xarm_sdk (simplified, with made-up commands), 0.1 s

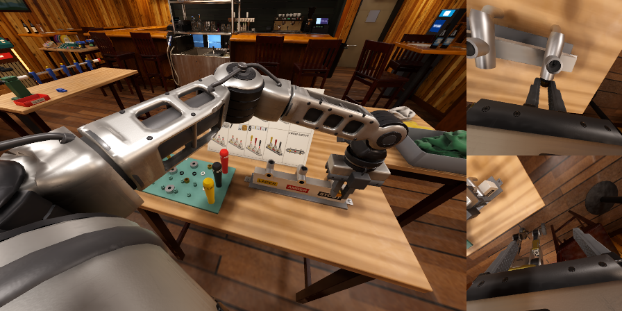R 376 -282 311, 0 0 -100, 0 -100 0, 110. L 489 -56 87, 3 -7 -100, 31 -95 7, 17. Base. Head 34 42. Camera 108 47 462, 61 42 -67, 57 -82 0
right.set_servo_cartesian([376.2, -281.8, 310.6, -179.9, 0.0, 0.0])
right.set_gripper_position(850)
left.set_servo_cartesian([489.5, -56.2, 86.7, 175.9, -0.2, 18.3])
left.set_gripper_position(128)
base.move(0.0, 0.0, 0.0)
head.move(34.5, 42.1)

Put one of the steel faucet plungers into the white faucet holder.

right.set_servo_cartesian([376.8, -281.4, 310.6, -180.0, 0.0, 0.0])
left.set_servo_cartesian([489.7, -55.0, 85.7, 176.5, -0.5, 18.3])
left.set_gripper_position(221)
base.move(0.3, 0.0, 0.0)
head.move(34.4, 42.0)
